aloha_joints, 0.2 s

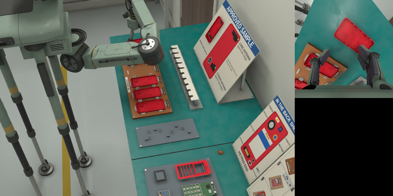R joints 29 101 -74 124 -72 97 -31, 536 215 51, 0 0 -100, 78 62 0, 82. Torso joints 550. Base. Camera 366 -1396 1203, 9 71 -70, 98 -17 -5
[0.509, 1.759, -1.297, 2.169, -1.262, 1.687, -0.541, 0.68, 0.550, 0.000, 0.000, 0.000]

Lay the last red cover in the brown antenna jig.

[0.477, 1.742, -1.297, 2.152, -1.278, 1.702, -0.696, 0.69, 0.550, 0.000, 0.000, 0.000]
